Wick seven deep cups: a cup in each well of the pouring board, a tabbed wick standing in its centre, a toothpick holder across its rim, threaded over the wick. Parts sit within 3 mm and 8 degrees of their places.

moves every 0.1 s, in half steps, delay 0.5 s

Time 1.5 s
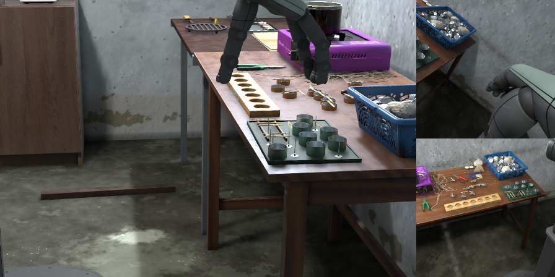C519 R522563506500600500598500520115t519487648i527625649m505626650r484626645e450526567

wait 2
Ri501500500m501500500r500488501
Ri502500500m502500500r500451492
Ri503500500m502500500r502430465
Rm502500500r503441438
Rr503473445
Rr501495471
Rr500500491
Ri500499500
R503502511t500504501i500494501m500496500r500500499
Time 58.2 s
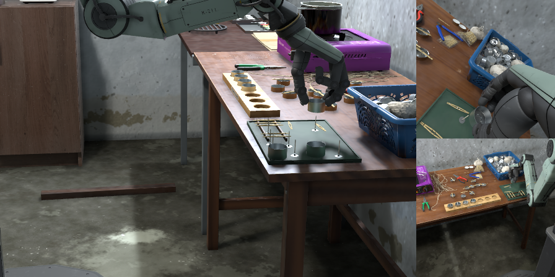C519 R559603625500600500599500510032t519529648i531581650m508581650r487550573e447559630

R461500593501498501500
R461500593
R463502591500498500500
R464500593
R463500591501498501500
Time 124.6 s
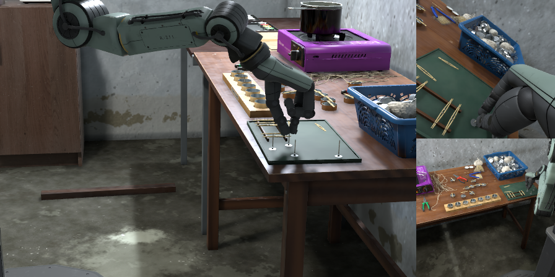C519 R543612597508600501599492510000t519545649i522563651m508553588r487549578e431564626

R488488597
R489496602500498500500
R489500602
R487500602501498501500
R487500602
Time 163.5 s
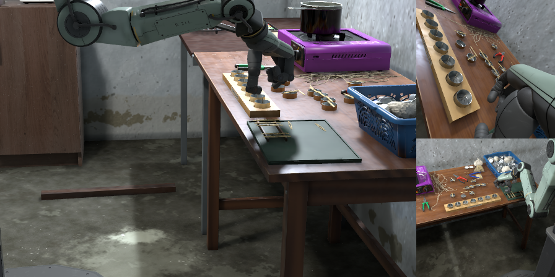C519 R535608651503600503569496573026t522525629i522587631m508553589r487548579e432564634

R502506482499468501500t500499499i500499499
R500508483499466501500i500499499m500500499r500500499
R502510484499466501500t500498500i500498500m500500501r500500501
R503512483497468500500t500503500
R503518483497468500500t500504500m500500501r500500501
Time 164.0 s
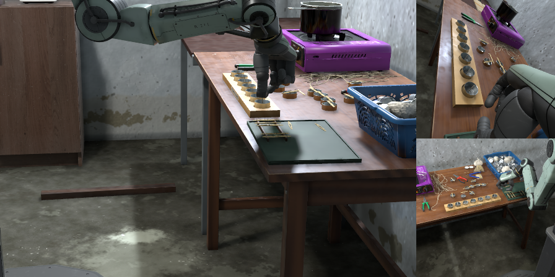C519 R536609646501600502542497591009t522536629i524574631m508553589r487548579e443560630

R500522486499468501500t500505500
R502524490499480501500t500500499m500500499r500500499
R500524494497492500500t500499500m500500498r500500498
R500514497t500502500m499500500r500500499
Rt500501500
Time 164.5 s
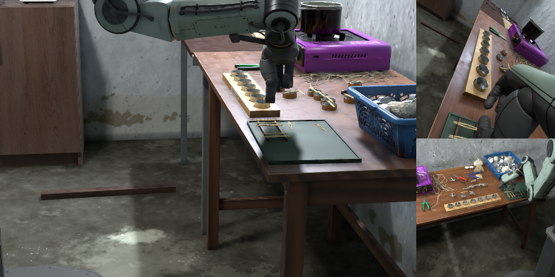C519 R537612641501600501511499599005t522537629i524570631m508553590r487548580e454555627

Rm500500499
Rt500502500m500500501r500500501
R500502500m500500501
R500510500m500500501
R500518500
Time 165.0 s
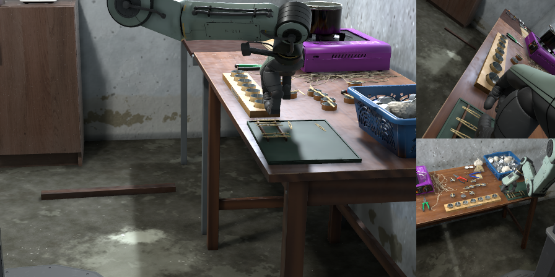C519 R537617639500600500495500600002t522540629i524570631m508553589r487548579e460552626

R501520499
R501516499
R500510500
R500506500
R499504501
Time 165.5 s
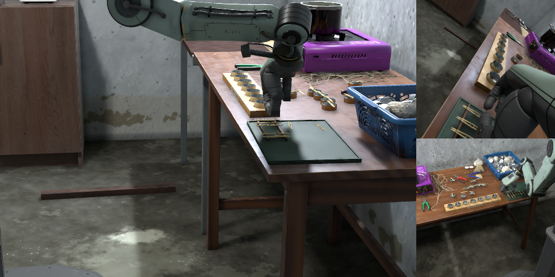C519 R537619639500600500495500600000t522543629i524570631m508552590r487548580e460552626

hold
Rt500501500i500498500
Rt500504500i501495500
hold
Rt500504500i501495500
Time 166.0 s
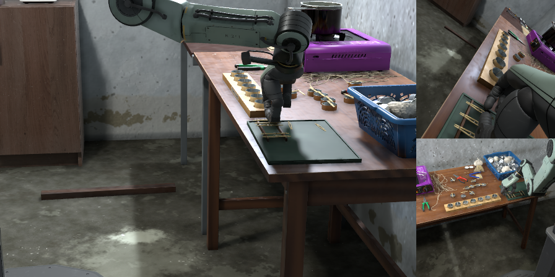C519 R537622639500600500495500600000t522543628i524570631m508553590r487548580e461551626

Rt500500501i500499500
Rt500500499i500499499m500500499r500500499
Rm500500497r500500498
Rt500502499i500498499m500500496r500500497
hold
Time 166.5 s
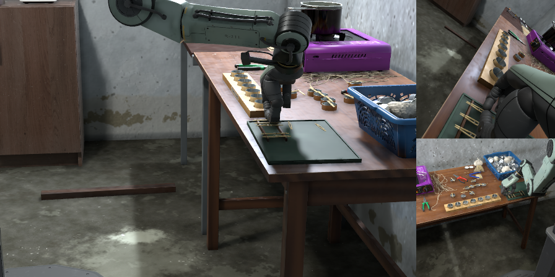C519 R537622639500600500495500600000t522546629i525566631m508553590r487548580e461551626

Rr500500498
R500496500m500500499
R500492500
R500488500
R500486500
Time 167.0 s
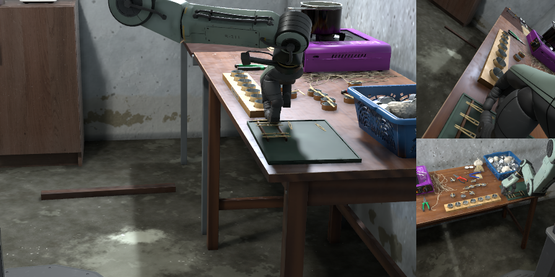C519 R537622639500600500495500600000t522546629i525565631m508553586r487549577e461551626

R500488500
R500490500
hold
hold
hold
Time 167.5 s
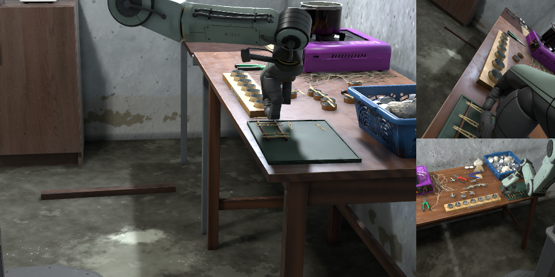C519 R537620639500600500495500600000t522546629i525565631m508553585r487549576e460552626

R500480503
R498460510
R496456537
R494464564
R491478586501500501500
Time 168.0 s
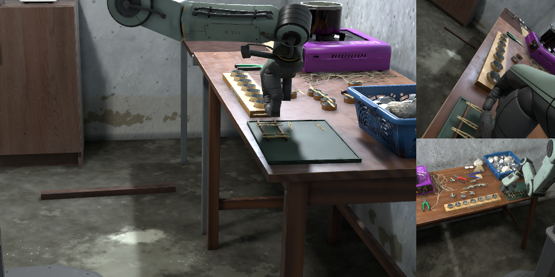C519 R537619639500600500495500600000t522546629i525565631m508553585r487549576e460552626

R491494600
R489500604
R489500604503500500500
R491500603
R489500604504498499500
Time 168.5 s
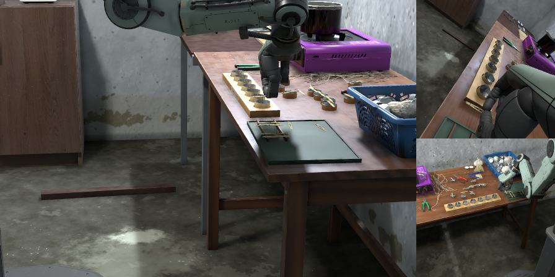C519 R536609649500600500495500600000t522546629i525565631m508553585r487549576e458553629

R489500604
R489500604503500500500
R491500603503500500500
R491500603
R491500603504500499500
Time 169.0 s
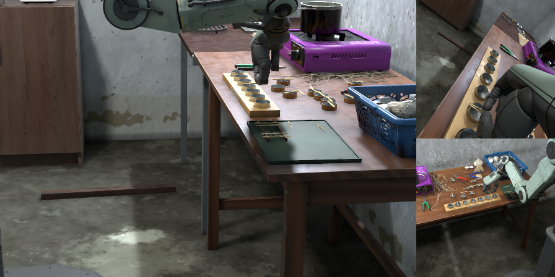C519 R533609678500600500495500600000t522546629i525565631m508553585r487549576e454556640

R489500604
R491500603503498500500
R491500603503498500500
R491500600
R492500593
